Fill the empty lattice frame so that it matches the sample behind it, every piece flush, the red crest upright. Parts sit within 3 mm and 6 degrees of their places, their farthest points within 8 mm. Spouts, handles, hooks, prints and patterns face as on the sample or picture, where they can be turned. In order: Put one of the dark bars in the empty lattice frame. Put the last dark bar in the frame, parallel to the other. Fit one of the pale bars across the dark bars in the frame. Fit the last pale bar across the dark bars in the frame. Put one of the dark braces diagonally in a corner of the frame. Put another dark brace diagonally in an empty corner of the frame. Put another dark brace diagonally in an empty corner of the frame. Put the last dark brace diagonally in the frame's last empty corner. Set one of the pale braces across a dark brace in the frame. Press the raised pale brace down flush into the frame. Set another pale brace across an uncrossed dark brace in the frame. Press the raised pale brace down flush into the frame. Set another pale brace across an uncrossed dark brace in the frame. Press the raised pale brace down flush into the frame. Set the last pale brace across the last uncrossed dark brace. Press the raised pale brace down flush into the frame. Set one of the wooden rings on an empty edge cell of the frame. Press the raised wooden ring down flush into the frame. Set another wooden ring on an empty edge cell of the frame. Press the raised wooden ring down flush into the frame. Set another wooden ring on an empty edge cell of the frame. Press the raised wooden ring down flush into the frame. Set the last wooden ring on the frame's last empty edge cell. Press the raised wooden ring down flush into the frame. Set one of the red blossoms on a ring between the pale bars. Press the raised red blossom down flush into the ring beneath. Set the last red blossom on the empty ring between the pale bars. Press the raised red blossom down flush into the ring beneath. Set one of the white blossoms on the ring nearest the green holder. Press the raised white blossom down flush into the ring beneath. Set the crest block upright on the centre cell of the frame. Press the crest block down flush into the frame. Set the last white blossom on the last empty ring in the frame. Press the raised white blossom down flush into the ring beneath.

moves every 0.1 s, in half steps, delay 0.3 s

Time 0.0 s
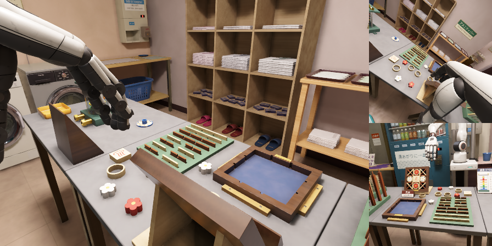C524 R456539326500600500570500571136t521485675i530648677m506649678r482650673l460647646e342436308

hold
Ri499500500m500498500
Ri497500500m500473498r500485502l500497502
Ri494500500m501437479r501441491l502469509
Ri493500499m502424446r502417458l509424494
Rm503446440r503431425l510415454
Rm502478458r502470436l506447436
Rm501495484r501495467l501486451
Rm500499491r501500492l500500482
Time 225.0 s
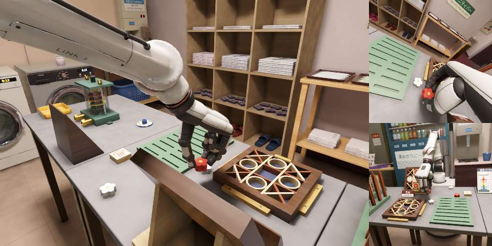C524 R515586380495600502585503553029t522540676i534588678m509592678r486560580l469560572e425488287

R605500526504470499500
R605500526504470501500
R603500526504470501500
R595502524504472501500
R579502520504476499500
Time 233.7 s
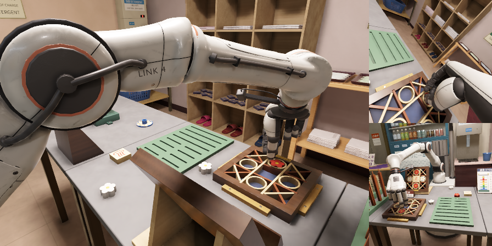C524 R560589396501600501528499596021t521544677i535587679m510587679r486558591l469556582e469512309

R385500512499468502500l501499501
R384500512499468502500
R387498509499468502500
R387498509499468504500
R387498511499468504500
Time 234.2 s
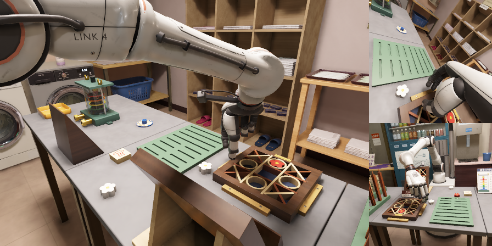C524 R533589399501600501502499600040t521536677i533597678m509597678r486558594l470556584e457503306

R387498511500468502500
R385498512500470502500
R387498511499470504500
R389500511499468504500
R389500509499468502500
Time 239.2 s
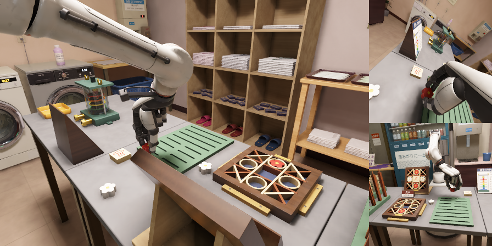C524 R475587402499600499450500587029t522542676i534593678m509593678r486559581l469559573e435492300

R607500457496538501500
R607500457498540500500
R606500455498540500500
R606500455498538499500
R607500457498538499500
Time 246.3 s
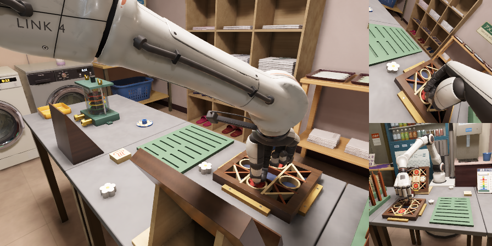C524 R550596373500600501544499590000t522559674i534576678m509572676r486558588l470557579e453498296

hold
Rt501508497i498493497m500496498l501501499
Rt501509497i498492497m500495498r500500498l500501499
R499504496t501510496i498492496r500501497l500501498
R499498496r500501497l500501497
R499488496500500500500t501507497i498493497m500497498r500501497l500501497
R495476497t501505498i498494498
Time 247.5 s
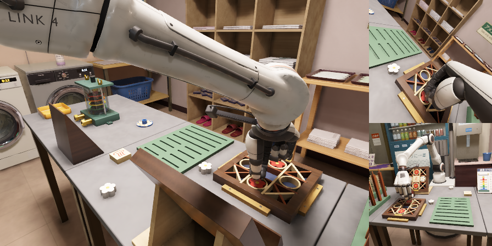C524 R546591373500600501541499591000t522559674i533575677m509574676r486560582l469558575e449495294

R390500496500474502500t500496500r500500503l501500502
R388498497499474502500r500500503l501500502
R390498496499474502500r500500503l500500503
R390498496499474502500r500500503
R390500496499474504500r500499502
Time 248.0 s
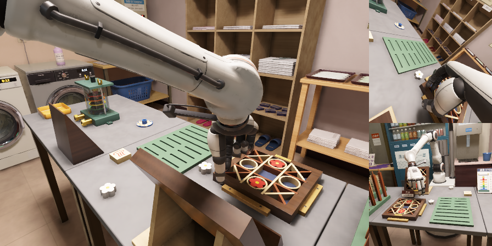C524 R522589372501600501523498597040t521536677i534597678m509597678r486558590l470556581e436490289

R388500497499474504500
R390500496501474504500
R390498496500474502500
R390498496499474502500
R388498497499474504500
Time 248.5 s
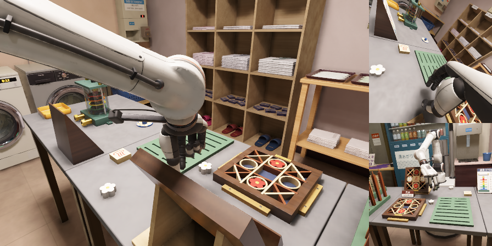C524 R490589371501600501497499600041t521535676i534598678m509597678r486557594l469556584e418487279

R394500495499474504500
R403502497501476504500
R415504498501480504500
R435514497499486502500
R458522498499490502500
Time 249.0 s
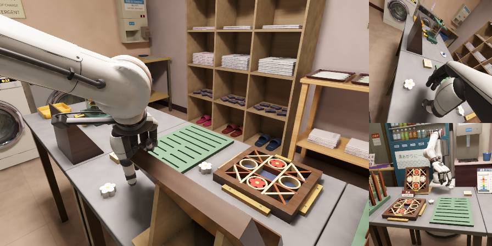C524 R463589370501600500475500597041t521535676i534598678m509597678r486557594l469556584e409487271

R479526499
R494524499
R500514498
hold
hold
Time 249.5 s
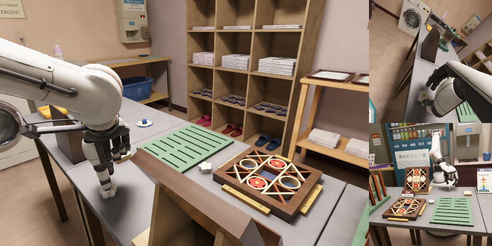C524 R448594370500600500464500593041t521535676i534598678m509597678r486557594l469556584e407488267

R502500500
hold
hold
hold
hold
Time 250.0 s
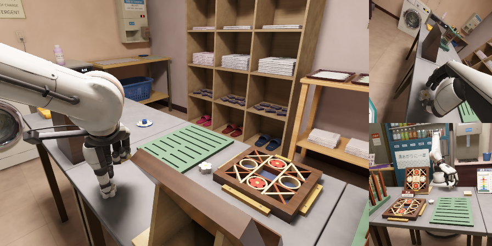C524 R448596370500600500464500593041t521535676i534598678m509597678r486557594l469556584e407488268

hold
R500500500
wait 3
R500506500
R500512500
R500518500
R500518500t500502500i500498500m500497500
R500516498t500505500i500496500m500494500
R500512498i500496500
Rt500504500i500496500m500494499
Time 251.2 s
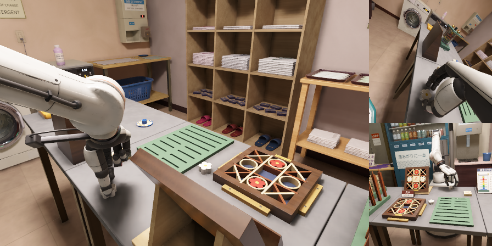C524 R448598370499600500464500593041t521535676i534598678m509597678r486557594l469556584e409488269

R502502500t500499500i500496500m500494499
Rt500501500i499500500m500499500
Rt500506499i499499500m500500499r500501498l501500499
Rt501511498i499498499m500499499r500500496l501501496
Ri500496499r500500496
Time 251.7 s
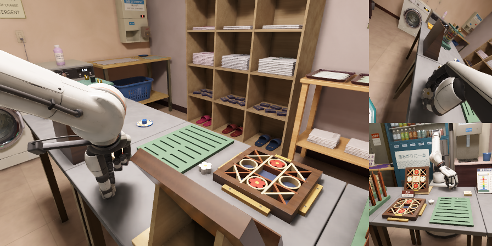C524 R448601370499600500464500593031t521538677i534592678m509589678r486557594l469556584e410487270

Rt501510498i500494498m500496499r500500496l501501496
Rt501509498r500500496l501501497
R500498498i499493499m500496499r500500496l501501497
R500488498t501506499i499495500m500498500r500501496l500501497
R500476500i499495499r500501496l500501497
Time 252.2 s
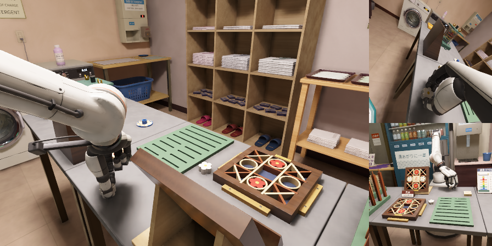C524 R448601370500600500464500593029t521542676i534594678m509590677r486557589l470557580e410487270

R500454500r499501496l500501497
R509436502r499501497l500501497
R539440509500508502500
R574458517499516502500t501508498m500498499r500502498
R596480522497520503500t501510498i499495499m500497499l500500499
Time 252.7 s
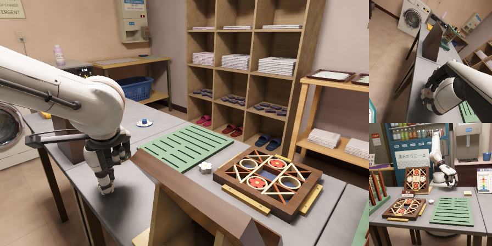C524 R448594370500600500464499593029t521541677i534593678m509589678r486558582l470559574e407488267

R603492524499522502500i499494499r500502498
R605500526499524502500
R605500526498524500500
R603502524500524498500i499494498
R603500524500524498500
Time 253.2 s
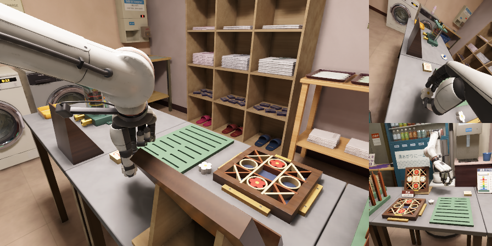C524 R467586375497600500477500597028t521541677i534593678m509589678r486560580l469559573e413487275

R603500524500524500500
R605500526500524500500
R605500524500524500500
R603500524500522500500
R605500524500524498500
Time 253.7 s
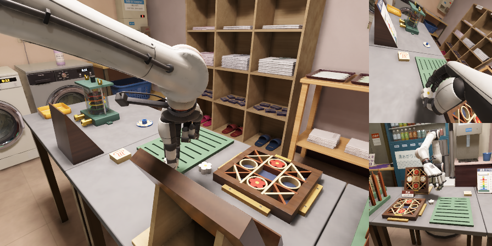C524 R495586382495600499499501600028t521541677i534593678m509589678r486560579l469559572e428489288

R605500524500524498500
R605498524501524498500
R603500524502524500500
R596500522502522500500
R585502518501520498500
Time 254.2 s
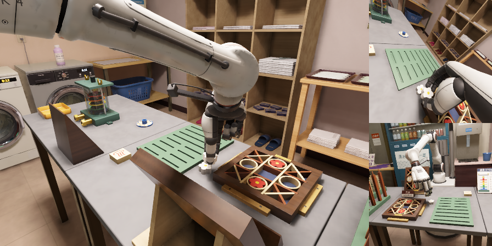C524 R523586388492600498520503598028t521541677i534593678m509589678r486560579l469559572e445495298

R565508515501516498500
R544518512501510498500
R522522507
R506520501501502498500
R500512498
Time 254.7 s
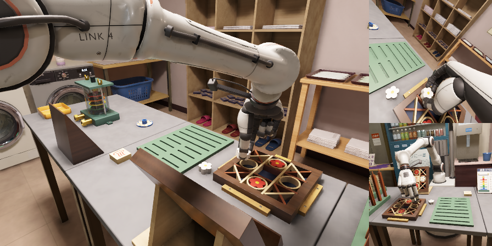C524 R548588394490600500539504592028t521541677i534593678m509589678r486560579l469559572e461505306

Rt500506498i499495499m500499500
hold
hold
hold
hold
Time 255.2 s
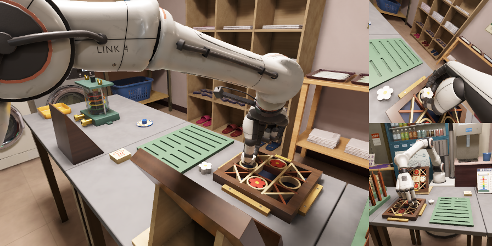C524 R550592395491600501540503591029t521541677i534593678m509589678r486560579l469559572e462506307

hold
hold
hold
R498498499
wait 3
R500498498500506498500
R499500496500510498500
R499500496500512498500
R501502498500510498500t502508498i499494498m500498499
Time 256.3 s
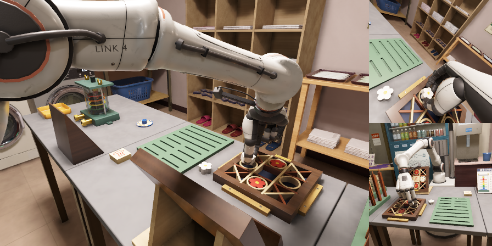C524 R550592395491600501541503591029t521541676i534593678m509589678r486560579l469559572e461506307

R500502498500506498500
R498504499t502509498m500497499
R498504499t501506499i500495499m500499500
R500504500
R502502500500500498500
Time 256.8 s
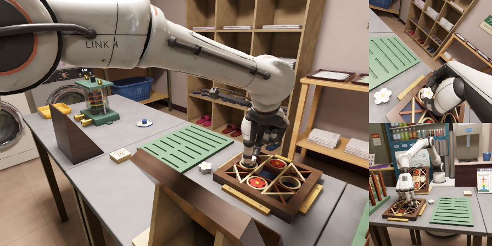C524 R550593394493600501548503587028t522541676i534593678m509589678r486560579l469559572e460504306

R501500498499500496500i499495499r499501500
R498500499501500494500
R496500499501500489500
R493502498501500489500
R493504498500500492500
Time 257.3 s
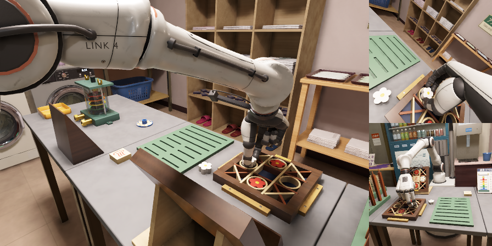C524 R550594394495600501549502587029t522541676i534593678m509589678r486561580l469559572e459504306

hold
R498502499500500498500t501507498
Rt501508498i499494498m500498499
hold
Rt501506499i499495499m500499500
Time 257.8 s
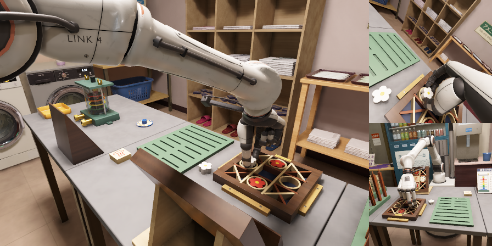C524 R550594394501600501549498587029t521541676i534593678m509589678r485561580l469559572e456502305

Rm500499500
hold
hold
Rt500503499i499497499
R498496500t500500499i500500499m500499500
R498494500t500499500i500501500m500501500
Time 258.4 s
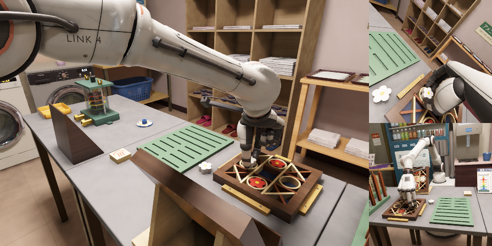C524 R550595394502600501549498587029t521541676i534593678m509590678r485561580l469559572e456502305

R500492498t500499500i500502500m500502500
R500486498t500498500i500502500m500503500
R500480498t500497500i500503500m500503500
R500476498i500503500m500506500r500499502l500499502
R500478498t500502500i500498500m500496499r501496514l501496512
R500484500t500504500i500495500
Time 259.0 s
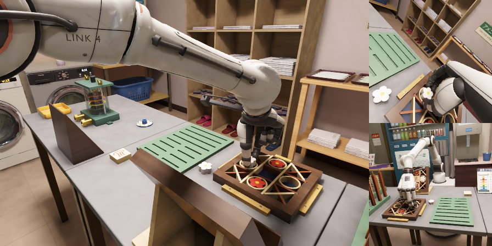C524 R550593394502600501549498587033t521539676i534595678m509591678r485561580l469559572e456502305

Rm500495500
R498496500500500502500t500503500i500495500m500496500
Rt500503500i500495500m500496500
Ri500495500m500495500
Rt500503500i500495500m500496500
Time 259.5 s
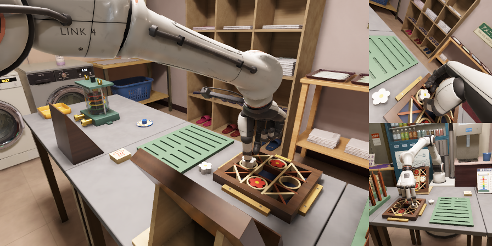C524 R550589395502600501549498587029t521540676i534593678m509589678r486557593l469555584e455501304

R500498500498500500500t500503500i500495500m500495500
R500500500t500503500i500495500m500495500
R498502500t500503500i500495500m500495500
R498502499t500503500i500495500m500495500
R498506499500500502500t500503500i500495500m500495500
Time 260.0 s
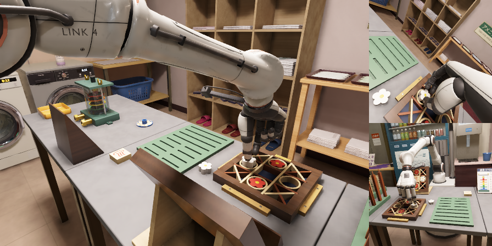C524 R550589395501600501549499587017t521545676i534585678m509582678r486557594l469555584e456502305

R500510498t500504500i500495500m500496500
R500514500i500495500
R500516498t500504501i499495500
R498520499t500504500i499499499
R498522499t500505500
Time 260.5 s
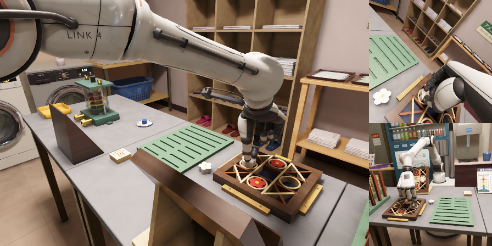C524 R550591395500600501549500587004t522550676i534577678m509574678r486557594l469555584e456502305

R500522498t500507498i499495499m500498499r500500499l501500499
R500520498r500500498l501501498
Rr500501497l501501497
R499512496r500501497
hold
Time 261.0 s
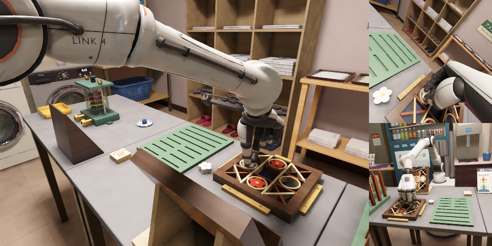C524 R549595395500600501549500587001t521552677i534576678m509573677r486557593l470555584e457503306

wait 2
R497506497r499500499l500500499
R497498497
R499488496i499497498r500500498
R496478499t501505498l500500499
R478468503500492498500t500494500i501510501m501509501r500500501l500500501
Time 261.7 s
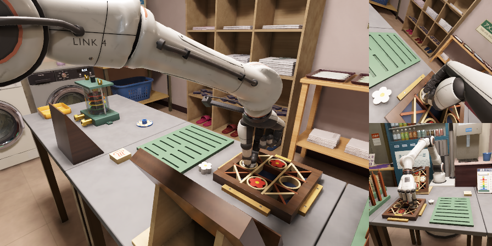C524 R550595395500600501549499587000t521552677i534574679m509571677r486558589l470556581e457503306

R452468508500484498500t500479501i502519502m501522502r500500503l500500502
R425478512500474500500t500470501i502531501m500526501r500499504l501499504
R407490515500466500500t500476501i499522500m500527500r500500503l500500503
R397498517500464502500t500487500i499518499r500500503l500500502
R395500518500464502500m500509500
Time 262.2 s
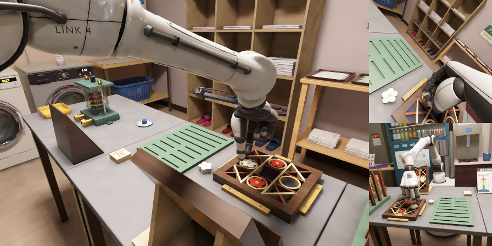C524 R540589397501600501539499592032t521537677i535591679m509591678r486557591l470556582e452499304

R399500517500464502500
R397498517500464502500
R398498519499464504500
R396498520499462504500
R397500517499462502500
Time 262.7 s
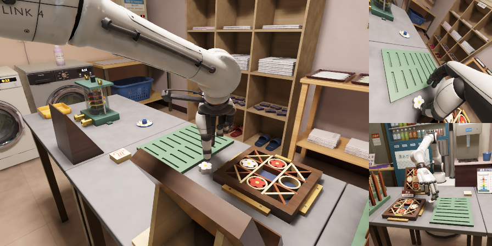C524 R513589402501600501506499600063t521524677i534608678m509608678r486557594l469556584e442495301

R397498517500464502500
R397498517501464504500
R395498518501464504500
R397498517500464502500
R395498518499462502500
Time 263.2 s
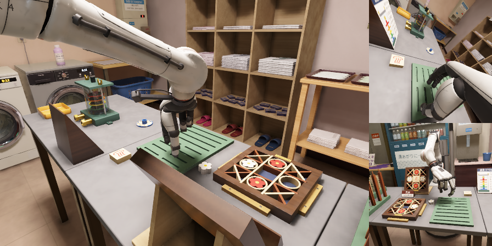C524 R488589406501600500475500597063t521524677i534609678m509608678r486557594l469556584e437493301

R399498517499462502500
R399500517501464504500
R409500516501468504500
R421506513499472502500
R443514510500480502500
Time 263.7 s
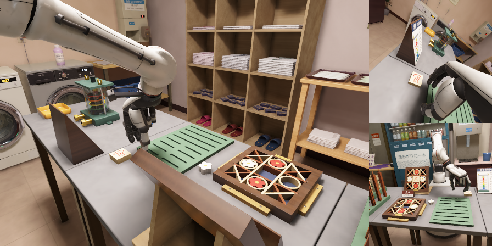C524 R458589412501600500441500581063t521524677i534609678m509608678r486557594l469556584e431492304

R462522505500488502500
R484524500
R496522499500498502500
R501512498
hold
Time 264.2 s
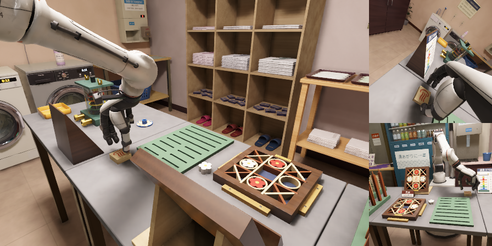C524 R444593414500600500429501570063t521524677i534609678m509608678r486557594l469556584e430493307

hold
hold
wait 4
R500506498
R500514498
R499518496
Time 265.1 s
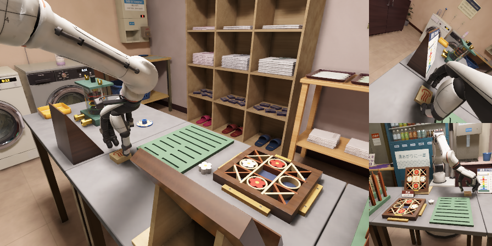C524 R444595414500600500428500570063t521524677i534609678m509608678r486557594l469556584e431494308

R500516498t500504500i500497500m500497500
R500514498t500506500i500495500m500495500
R500512498t500506500i500495500m500495500
R501506498t500504500i500495500m500495500
Rt500499500i500495500m500495500
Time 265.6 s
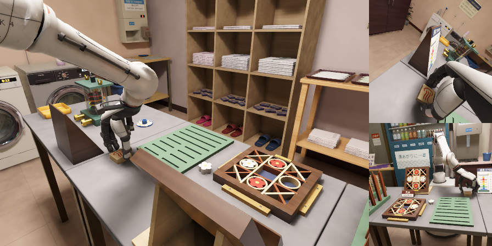C524 R444600414500600500428500570057t521528677i534606678m509606678r486557594l469556584e431495310

Rt500501500i500499500m500499500
Rt500506499i499499500m500499499r500500498l501500498
Rt501512498i499498499m500498499r500500496l501501496
Rm500497499r500500496
Rt501511498i500495499m500495499r500500496l501501496
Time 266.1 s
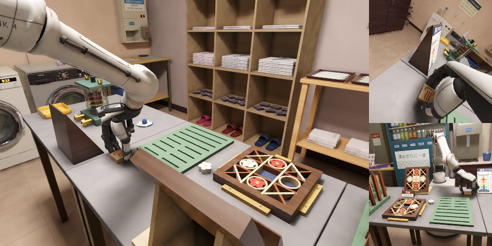C524 R444601414500600500428500570053t521528677i534602678m509602678r486557594l469556584e431495310

Rr500500496l501501497
R500496498t500510499r500500496l501501497
R500488498r500501496l500501497
R500474498r499501496l500500497
R501450498r499501496l500501497
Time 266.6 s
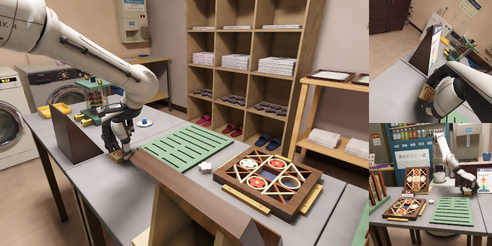C524 R444601414500600500428500570050t521531676i534603678m509603678r486557587l470558578e431495310

R509432496500504500500
R540440486500516500500t501510498r500501497l500501497
R573458480500528500500
R592480473499536502500r500502498
R596494472498538500500
